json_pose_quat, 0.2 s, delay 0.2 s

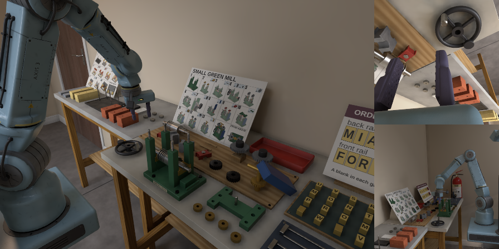R 440 43 1024, 7 2 -100, -91 41 -6, 44. Base. Camera 0 -670 1369, 64 64 -42, 71 -71 -1
{"arm": {"position": [0.440, 0.043, 1.024], "rotation": [0.036, -0.545, 0.838, -0.012], "gripper": 0.044}, "base": [0.000, 0.000, 0.000]}

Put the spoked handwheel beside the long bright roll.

{"arm": {"position": [0.439, 0.063, 0.982], "rotation": [0.018, -0.743, 0.669, -0.010]}}
